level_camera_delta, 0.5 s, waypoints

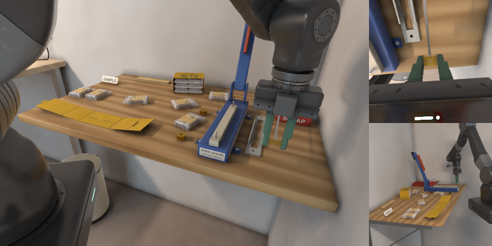R 193 243 374, 0 100 0, 91 0 -42, 25. Base. Camera 309, 0 47 88, 100 -1 0

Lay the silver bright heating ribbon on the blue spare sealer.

R407454529500497500494 B500500500
